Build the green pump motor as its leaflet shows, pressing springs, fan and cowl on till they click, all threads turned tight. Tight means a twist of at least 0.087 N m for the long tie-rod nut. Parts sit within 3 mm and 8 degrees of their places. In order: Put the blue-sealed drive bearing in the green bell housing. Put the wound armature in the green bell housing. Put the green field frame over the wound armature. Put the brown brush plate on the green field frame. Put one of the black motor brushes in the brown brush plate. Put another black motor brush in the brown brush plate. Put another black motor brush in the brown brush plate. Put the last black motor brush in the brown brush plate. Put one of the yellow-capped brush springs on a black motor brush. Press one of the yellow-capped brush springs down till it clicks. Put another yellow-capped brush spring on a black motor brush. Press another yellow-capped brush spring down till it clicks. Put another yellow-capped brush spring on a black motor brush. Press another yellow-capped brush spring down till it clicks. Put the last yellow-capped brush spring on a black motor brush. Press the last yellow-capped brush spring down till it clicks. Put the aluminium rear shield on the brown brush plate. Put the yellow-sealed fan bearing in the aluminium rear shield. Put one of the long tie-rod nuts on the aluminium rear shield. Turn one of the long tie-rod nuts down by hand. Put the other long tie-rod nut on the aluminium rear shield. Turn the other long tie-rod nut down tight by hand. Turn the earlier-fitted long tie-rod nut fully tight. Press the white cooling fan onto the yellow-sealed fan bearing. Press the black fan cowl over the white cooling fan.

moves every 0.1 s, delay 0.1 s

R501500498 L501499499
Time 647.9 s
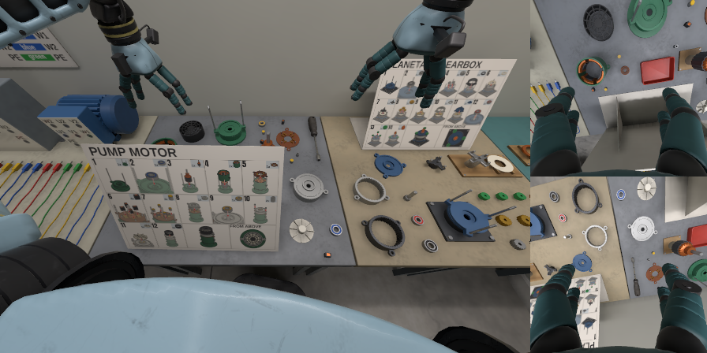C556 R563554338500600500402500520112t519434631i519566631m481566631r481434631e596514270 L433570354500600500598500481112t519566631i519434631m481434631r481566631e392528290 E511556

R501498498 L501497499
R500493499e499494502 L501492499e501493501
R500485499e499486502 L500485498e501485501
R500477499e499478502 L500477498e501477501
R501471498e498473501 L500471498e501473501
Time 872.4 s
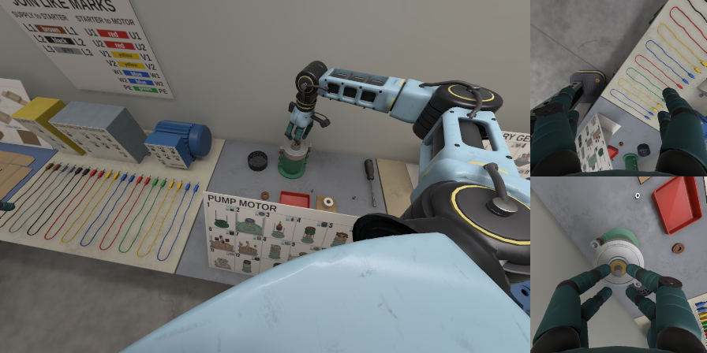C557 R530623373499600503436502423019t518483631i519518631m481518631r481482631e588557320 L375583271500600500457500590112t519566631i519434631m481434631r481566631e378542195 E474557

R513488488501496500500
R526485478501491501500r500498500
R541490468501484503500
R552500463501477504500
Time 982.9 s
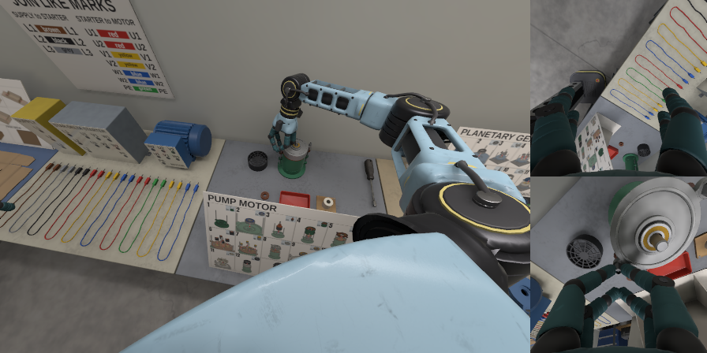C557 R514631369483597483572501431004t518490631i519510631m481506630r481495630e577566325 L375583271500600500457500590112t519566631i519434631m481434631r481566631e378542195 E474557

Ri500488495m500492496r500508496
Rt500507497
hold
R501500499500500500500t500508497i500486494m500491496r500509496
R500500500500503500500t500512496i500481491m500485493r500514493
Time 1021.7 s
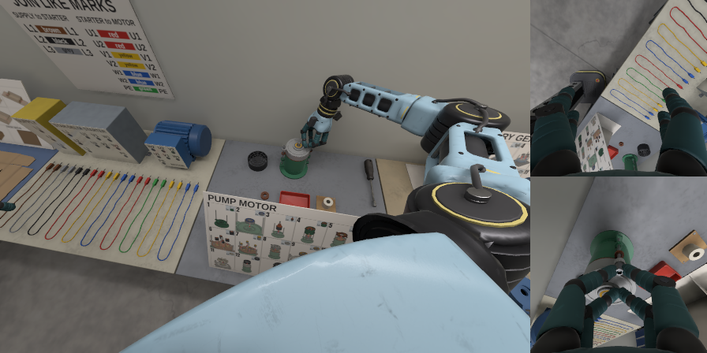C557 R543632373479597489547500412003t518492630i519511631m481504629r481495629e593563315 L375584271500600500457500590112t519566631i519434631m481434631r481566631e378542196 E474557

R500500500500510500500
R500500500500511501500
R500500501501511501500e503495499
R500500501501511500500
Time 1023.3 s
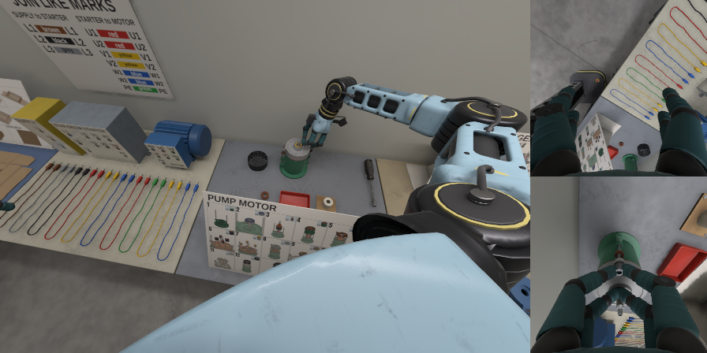C557 R542632375476597498510500400003t517492630i519510631m481504629r481495629e596561313 L375583271500600500457500590112t519566631i519434631m481434631r481566631e378542196 E474557

R501500500500504500500i499455459
R501500500500507500500i499455459
R501500501500510500500i499455459
R501500501500511500500i498455459
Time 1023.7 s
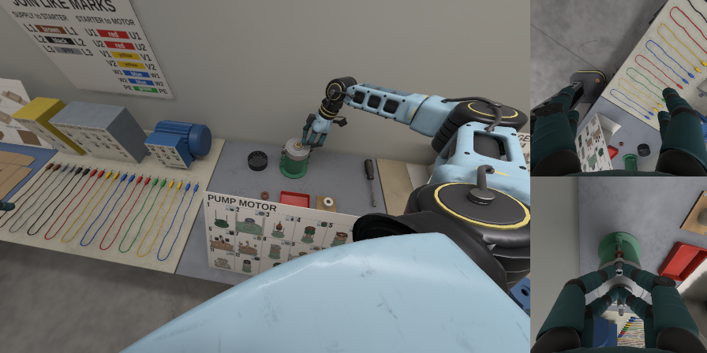C557 R542632375476597498506500400003t517492630i519510631m481504629r481495629e596561313 L375583271500600500457500590112t519566631i519434631m481434631r481566631e378542196 E474557

R501500501500511500500i498455459
R501500501501511500500t502531479i498455459
R501500501501511500500i498455459
R501500501501512500500i498455459
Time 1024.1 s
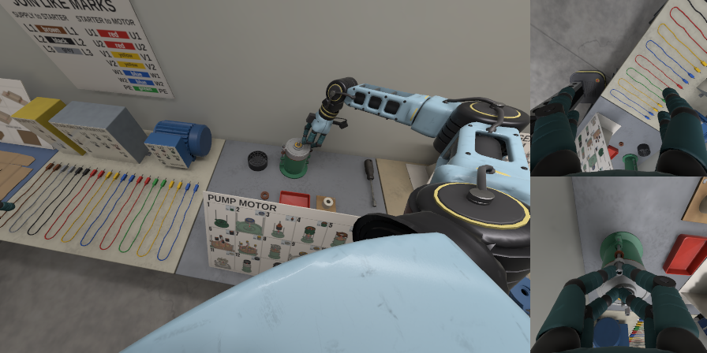C557 R542632375476597501494500400003t517492630i519510631m481504629r481496629e597561313 L375583271500600500457500590112t519566631i519434631m481434631r481566631e378542196 E474557

R501500501500512500500i498455459
R501500501500511500500i498455459
R501500501500511500500i498455459
R501500500500511501500i498455459
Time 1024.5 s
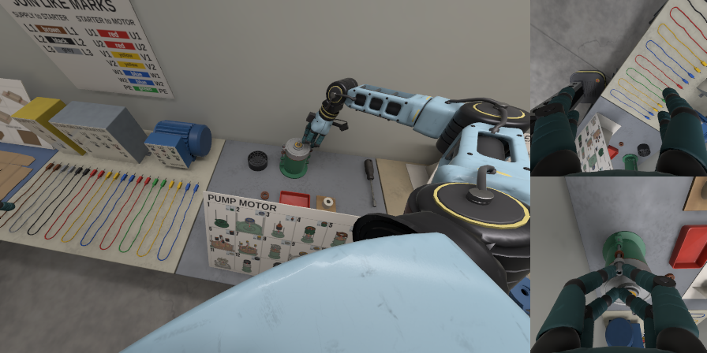C557 R543632376477597505481500402003t517492630i519510631m481504629r481496629e598560312 L375583271500600500457500590112t519566631i519434631m481434631r481566631e378542196 E474557

Ri498455459
Ri498455459
Ri498455459
R500500500i498455459
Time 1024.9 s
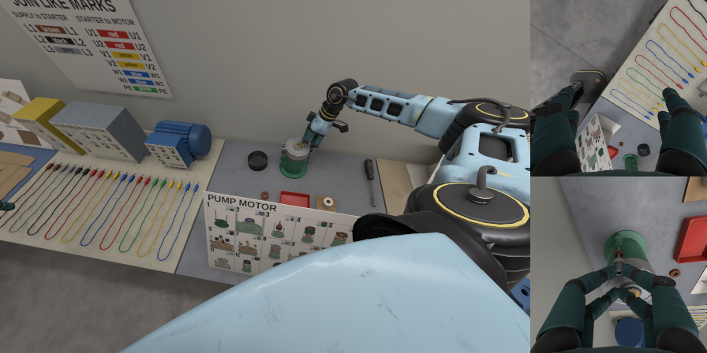C557 R543632376477597506472500404003t517491630i519510631m481504629r481496629e598560311 L375583271500600500457500590112t519566631i519434631m481434631r481566631e378542196 E474557

Ri498455459
Ri497455459
R500500500501501500500i497455459
R501500500501503500500i497455459
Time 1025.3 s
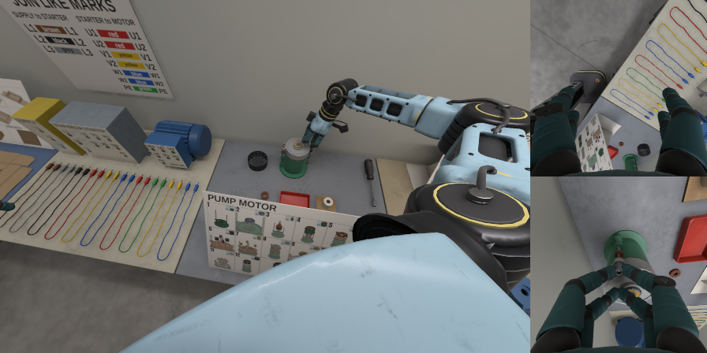C557 R543632376477597506472500404003t517491630i519510631m481504629r481496629e598560312 L375583271500600500457500590112t519566631i519434631m481434631r481566631e378542196 E474557

R501500500500506500500i497455459
R501500501500508500500i497455459
R501500501500509500500i497455459
R501500501501510500500i497455459
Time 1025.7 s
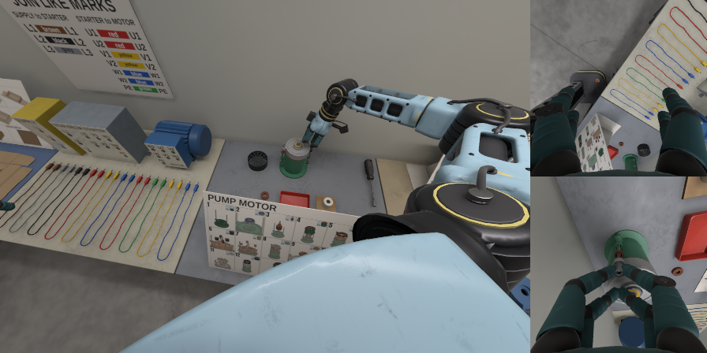C557 R543632376477597508467500406003t517491630i519510631m481504629r481496629e599560311 L375583271500600500457500590112t519566631i519434631m481434631r481566631e378542196 E474557

R501500501501510500500i497455459
R501500501500511500500i497455459
R501501501500510500500t503531478i497455459
R502501501500508500500i497455459
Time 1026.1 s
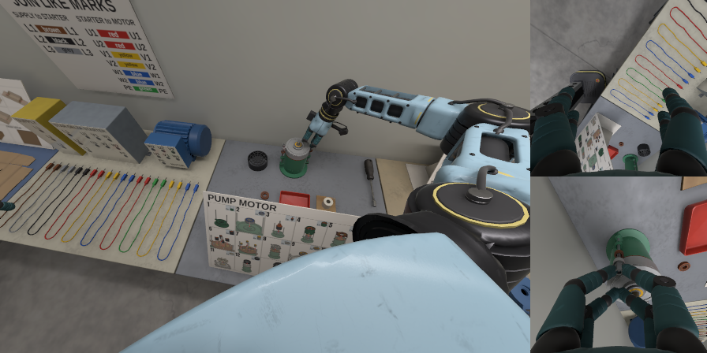C557 R543632377478597510457500410003t517491630i519510631m481504629r481496629e599560311 L375583271500600500457500590112t519566631i519434631m481434631r481566631e378542196 E474557

R503501499i497456460
Rt500531479i497457461
Ri497458461
Ri497458461
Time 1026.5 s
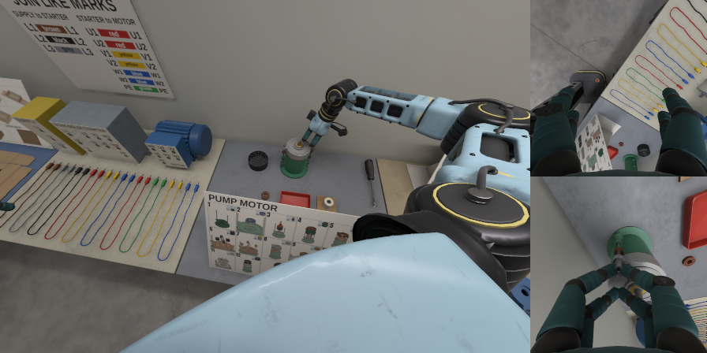C557 R543632377479597512451500413000t519492630i519508630m481504629r481496629e600560311 L376583271500600500457500590112t519566631i519434631m481434631r481566631e378542195 E474557

Ri497457461
Ri497458461
R503498499t501521487i498468478m500471478r500530478
R503490499t500505498i499492496m500492496r500508496
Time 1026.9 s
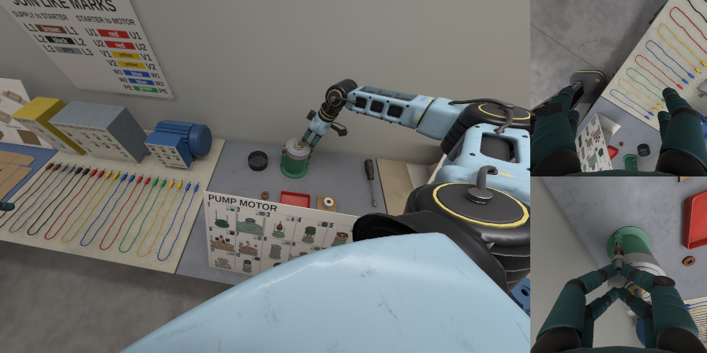C557 R543632377479597512451500413000t519492630i519508630m481504629r481496629e600560311 L376583271500600500457500590112t519566631i519434631m481434631r481566631e378542195 E474557

R503481499t500498500i500502500m500501500r500498500
R503472499t500496500i500503500m500503500r500497500
R503471498t500493500i500505499m500507500r500493500
R500480498500500500500t500494501i500505501m500508501r500493501
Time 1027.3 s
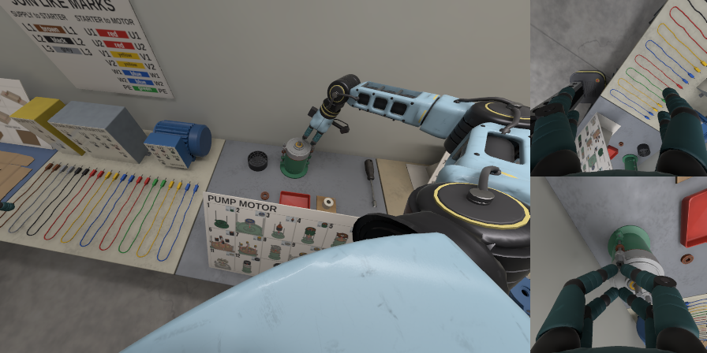C557 R543627376479597512451500413004t519490630i519510630m481507630r481493630e600558309 L376583271500600500457500590112t519566631i519434631m481434631r481566631e378542195 E474557

R499491499t500496501i500504501m500507501r500493501
Rm500505501
hold
Rt500499500i500501500r500498500
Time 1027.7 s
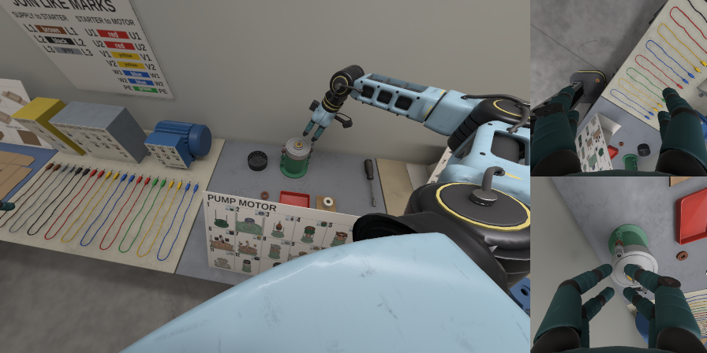C557 R543622377479597512451500413015t519484631i519515631m481515631r481485631e600557310 L375583271500600500457500590112t519566631i519434631m481434631r481566631e378542196 E474557

hold
B498506496
B495519487
B492534476
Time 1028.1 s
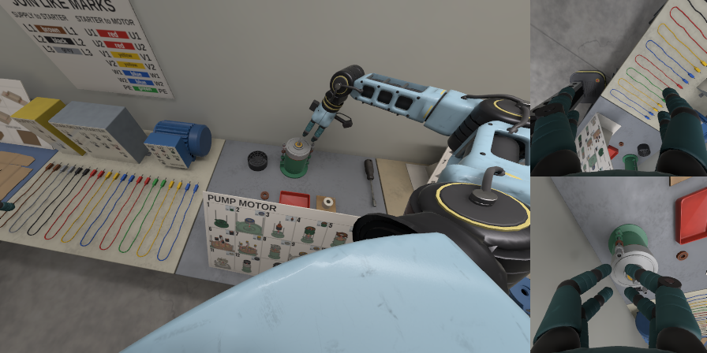C557 R543622376479597512451500413016t519484631i519516631m481516631r481484631e600557309 L375583271500600500457500590112t519566631i519434631m481434631r481566631e377542195 E474557

B490544468
B489547467
B490542471
B493529479
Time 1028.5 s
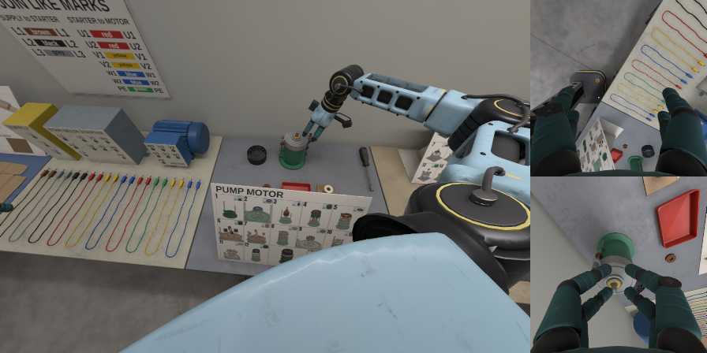C557 R542622376479597512451500413017t519483631i519516631m481516631r481484631e600557310 L375583270500600500457500590112t519566631i519434631m481434631r481566631e378543195 E474557

B497513490
hold
hold
hold
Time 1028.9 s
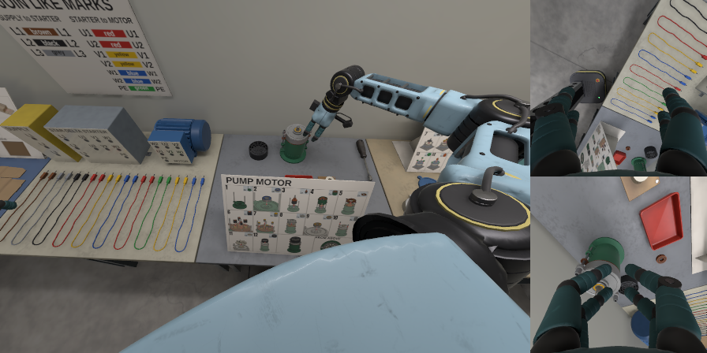C557 R544622378479597512451500413017t519483631i519516631m481516631r481484631e602558311 L376584272500600500457500590112t519566631i519434631m481434631r481566631e379542197 E474557

hold
hold
hold
hold
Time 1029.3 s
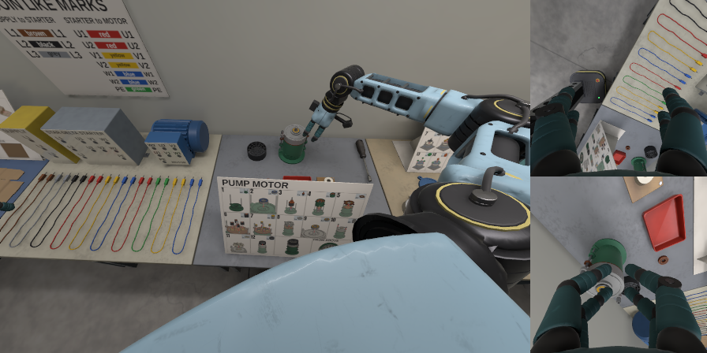C557 R543622377479597512451500413017t519483631i519516631m481516631r481484631e600557309 L375583271500600500457500590112t519566631i519434631m481434631r481566631e377542195 E474557

hold
hold
hold
hold
